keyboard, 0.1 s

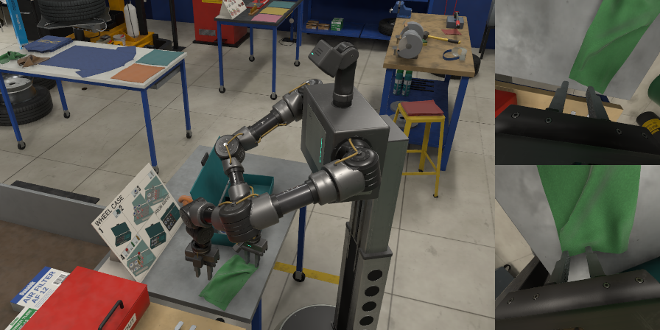R -2 1313 1330, 0 100 0, -88 0 48, 30. L -174 1229 1186, 0 100 0, 95 0 -33, 34. Base. Camera 2168, -1 54 84, 100 2 0

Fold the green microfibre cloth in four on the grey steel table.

R> d1 r1
